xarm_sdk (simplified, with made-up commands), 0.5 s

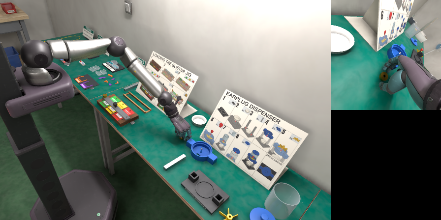R 556 -381 820, 0 0 -100, 26 -97 0, 37, tips 15 20 124, 24 73 126, 6 72 125, -9 40 66, -21 39 59. Base. Camera -114 -956 1683, 54 57 -62, 76 -65 5
arm.set_servo_cartesian([556.5, -381.2, 820.4, -180.0, 0.3, 14.8])
arm.set_gripper_position(330)
arm.move_thumb(14.6, 20.5, 124.3)
arm.move_index(23.6, 73.1, 125.6)
arm.move_middle(6.1, 72.5, 125.4)
arm.move_ring(-9.5, 40.0, 65.8)
arm.move_little(-21.4, 39.4, 59.3)
base.move(0.0, 0.0, 0.0)

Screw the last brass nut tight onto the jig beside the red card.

arm.set_servo_cartesian([556.1, -381.3, 815.6, -180.0, 0.2, 14.8])
arm.set_gripper_position(227)
arm.move_thumb(14.6, 31.4, 124.3)
arm.move_index(23.6, 62.1, 125.6)
arm.move_middle(6.1, 62.2, 125.4)
arm.move_ring(-9.5, 40.1, 65.3)
arm.move_little(-20.9, 39.7, 58.4)
base.move(0.0, -0.1, 0.0)
